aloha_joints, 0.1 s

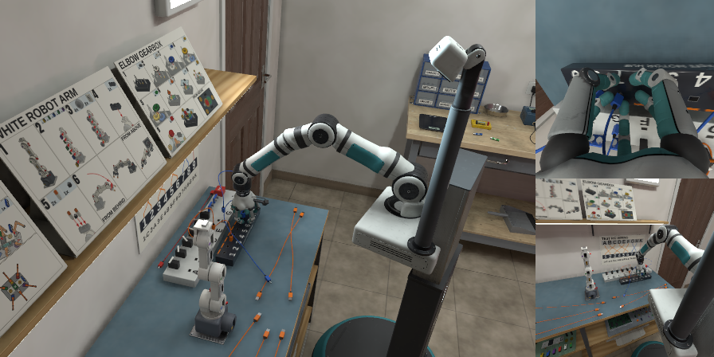R joints -14 61 74 -15 48 -25, 688 103 62, 1 -19 -98, 65 75 -14, 37, tips 0 -25 147, 24 -8 147, 15 21 146, -18 22 147, -27 -7 146. Torso joints 727. Base. Camera -232 1455 1289, 44 -72 -53, -84 -54 5
[-0.237, 1.070, 1.288, -0.260, 0.833, -0.445, 0.23, 0.000, -0.025, 0.147, 0.024, -0.008, 0.147, 0.015, 0.021, 0.146, -0.018, 0.022, 0.147, -0.027, -0.007, 0.146, 0.727, 0.000, 0.000, 0.000]

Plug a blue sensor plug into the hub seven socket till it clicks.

[-0.236, 1.071, 1.286, -0.260, 0.835, -0.445, 0.28, 0.000, -0.028, 0.147, 0.027, -0.009, 0.147, 0.017, 0.023, 0.146, -0.023, 0.025, 0.147, -0.030, -0.009, 0.146, 0.727, 0.000, 0.000, 0.000]
